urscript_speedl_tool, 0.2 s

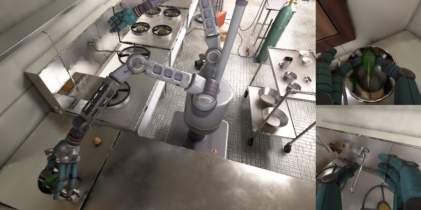R -403 765 1485, -88 47 -8, -9 0 100, 70, tips 0 -50 232, 37 48 234, 0 48 234, -37 47 234. L -606 1016 311, -51 60 -62, -74 8 67, 52, tips 0 44 232, 37 -124 233, 0 -36 235, -37 -124 232. Camera 1995, -2 78 63, 100 2 0

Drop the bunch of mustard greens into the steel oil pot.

speedl(in_tool([0.000, 0.000, 0.000, 0.00, 0.00, 0.00]), a=5) # right
rq_move(167) # right
set_thumb([0.000, 0.000, 0.000]) # right
set_index([0.000, 0.000, 0.000]) # right
set_middle([0.000, 0.000, 0.000]) # right
set_ring([0.000, 0.000, 0.000]) # right
speedl(in_tool([0.000, 0.000, 0.000, 0.00, 0.00, 0.00]), a=5) # left
rq_move(181) # left
set_thumb([0.000, 0.024, 0.001]) # left
set_index([0.000, -0.014, -0.004]) # left
set_middle([0.000, -0.028, 0.002]) # left
set_ring([0.000, -0.018, -0.008]) # left
